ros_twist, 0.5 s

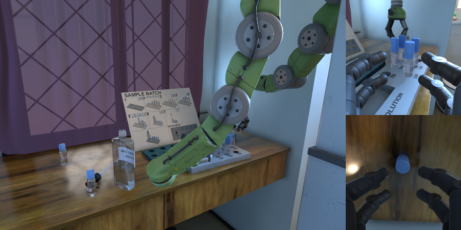R 556 -251 824, 0 0 -100, 99 15 0, 37, tips 18 -26 146, 18 27 147, -18 27 147, -18 -27 147. L 353 124 852, 40 -92 2, -92 -40 0, 46, tips 18 31 146, 18 -31 147, -18 -31 146, -18 31 147. Base. Camera -347 646 1206, 85 -47 -25, -48 -88 1

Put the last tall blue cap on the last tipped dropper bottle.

right_twist: {linear: {x: -0.001, y: 0.000, z: 0.000}, angular: {x: 0.00, y: 0.00, z: 0.00}}
right_gripper: {position: 0.037}
right_thumb: {thumb_x: 0.000, thumb_y: 0.000, thumb_z: 0.000}
right_index: {index_x: 0.000, index_y: 0.000, index_z: 0.000}
right_middle: {middle_x: 0.000, middle_y: 0.000, middle_z: 0.000}
right_ring: {ring_x: 0.000, ring_y: 0.000, ring_z: 0.000}
left_twist: {linear: {x: -0.005, y: 0.001, z: -0.002}, angular: {x: 0.01, y: 0.01, z: -0.03}}
left_gripper: {position: 0.046}
left_thumb: {thumb_x: 0.000, thumb_y: 0.000, thumb_z: 0.000}
left_index: {index_x: 0.000, index_y: 0.000, index_z: 0.000}
left_middle: {middle_x: 0.000, middle_y: 0.000, middle_z: 0.000}
left_ring: {ring_x: 0.000, ring_y: 0.000, ring_z: 0.000}
cmd_vel: {linear: {x: 0.000, y: 0.000}, angular: {z: 0.000}}
